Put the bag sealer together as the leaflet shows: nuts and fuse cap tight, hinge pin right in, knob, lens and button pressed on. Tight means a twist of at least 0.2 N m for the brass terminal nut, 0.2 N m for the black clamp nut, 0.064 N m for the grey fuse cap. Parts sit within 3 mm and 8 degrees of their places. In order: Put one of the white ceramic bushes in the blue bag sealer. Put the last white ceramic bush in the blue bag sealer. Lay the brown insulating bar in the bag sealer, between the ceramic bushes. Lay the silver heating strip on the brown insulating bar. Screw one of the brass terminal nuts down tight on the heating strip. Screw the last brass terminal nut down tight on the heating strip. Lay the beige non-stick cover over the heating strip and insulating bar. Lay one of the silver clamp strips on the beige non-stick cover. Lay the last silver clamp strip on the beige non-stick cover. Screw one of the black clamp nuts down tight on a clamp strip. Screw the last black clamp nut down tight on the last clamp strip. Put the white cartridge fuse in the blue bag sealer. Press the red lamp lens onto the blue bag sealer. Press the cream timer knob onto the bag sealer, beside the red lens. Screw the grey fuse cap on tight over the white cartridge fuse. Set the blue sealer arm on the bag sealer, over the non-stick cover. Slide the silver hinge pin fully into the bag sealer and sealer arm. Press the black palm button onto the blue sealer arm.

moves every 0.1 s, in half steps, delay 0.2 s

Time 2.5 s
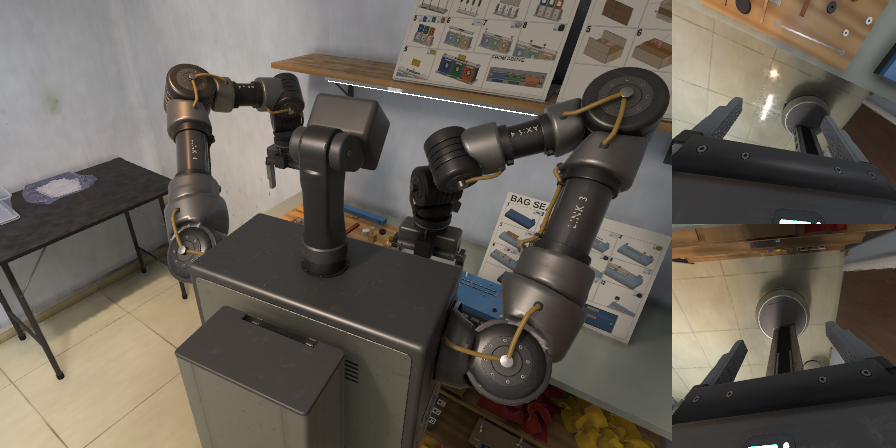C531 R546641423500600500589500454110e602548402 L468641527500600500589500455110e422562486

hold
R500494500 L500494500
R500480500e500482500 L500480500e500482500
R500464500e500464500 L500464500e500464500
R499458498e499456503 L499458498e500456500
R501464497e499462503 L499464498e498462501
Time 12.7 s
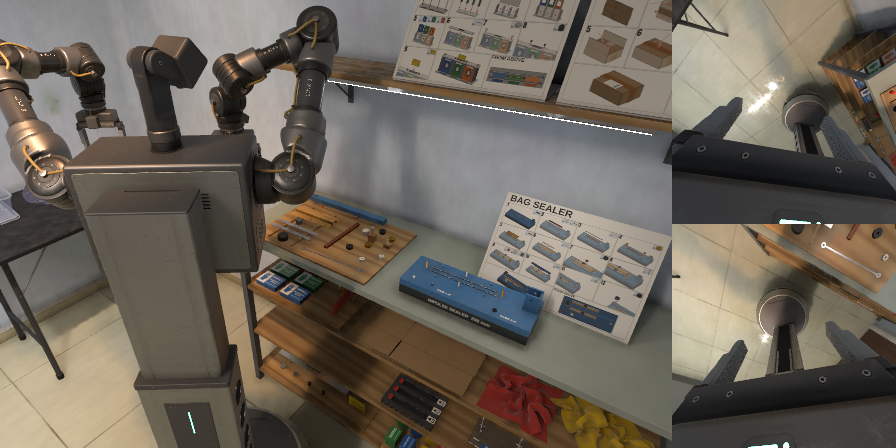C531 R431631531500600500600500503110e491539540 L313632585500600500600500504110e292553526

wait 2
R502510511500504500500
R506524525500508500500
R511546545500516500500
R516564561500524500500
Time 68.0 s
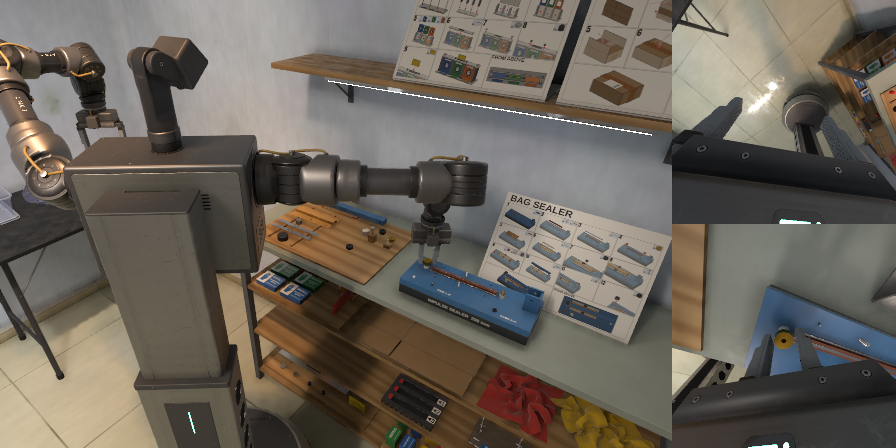C531 R572700521500600500599500516031e572606466 L313632585500600500600500504110e292553526

R500498500500392500500
R500500500500392500500
R500500500500390500500e502502499
R500500500502390499500
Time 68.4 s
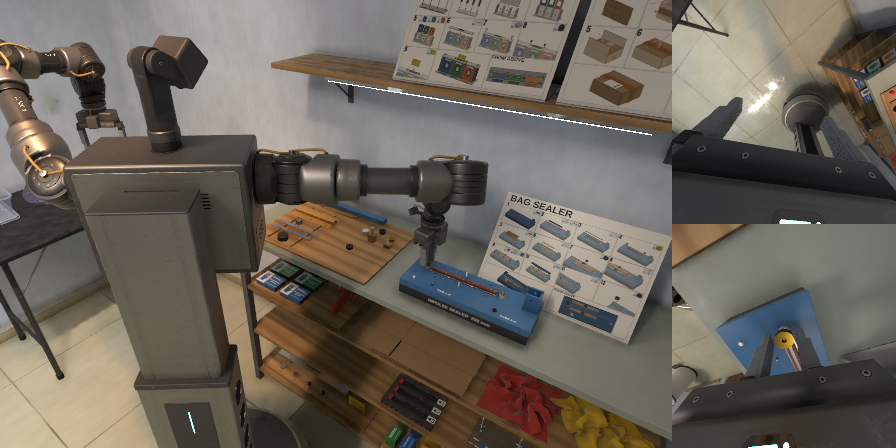C531 R572700521500600500556500583031e572604467 L313632585500600500600500504110e292553526

R500500500502390499500
R499500498499390498500
R498498501500390500500
R499498503500390500500e502500499
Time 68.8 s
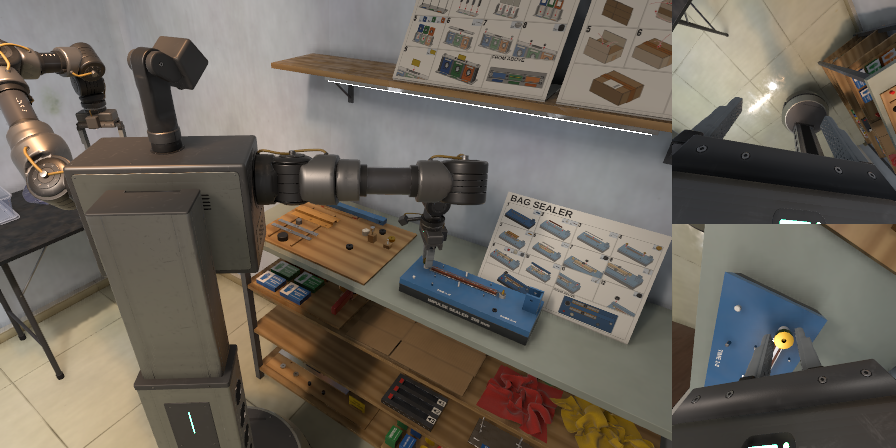C531 R572700521500600500477500597031e572604467 L313632584500600500600500504110e293553526

R500500500500392500500
R500500500500390500500
R501500497500390500500
R500500500502392499500e501502497
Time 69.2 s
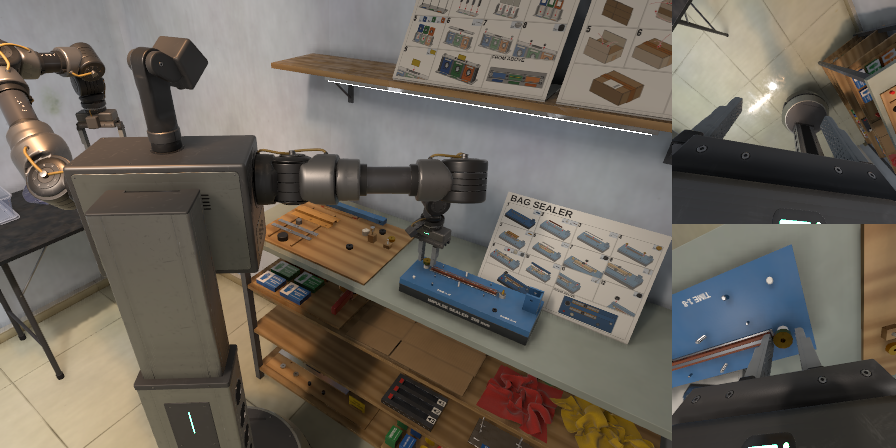C531 R572700521500600500413500550031e572604467 L313632585500600500600500504110e293553526

R500500500500392500500
R500500500500388500500
R499500498500390500500
R500498500500390500500
